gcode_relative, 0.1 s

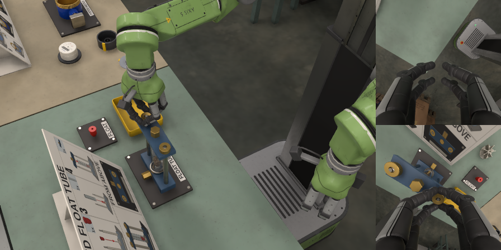R 596 -49 199, -1 0 -100, 60 -80 0, 0, tips 19 -7 146, 18 5 146, -18 6 146, -18 -6 146. L 381 329 208, 2 -1 -100, -84 -55 -2, 12, tips 18 14 146, 18 -14 146, -18 -14 146, -18 14 146. Base. Camera 819 531 962, -31 -53 -79, -88 48 2

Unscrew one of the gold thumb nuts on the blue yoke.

T1 G91 G1 X-0.4 Y-0.1 Z0.5 A-0.3 B0.0 C-10.9 S9.3
T1 M100 (thumb) 0.4 -2.7 0.5
T1 M100 (index) 0.0 3.6 0.9
T1 M100 (middle) 0.0 3.1 1.0
T1 M100 (ring) 0.0 -3.0 1.0
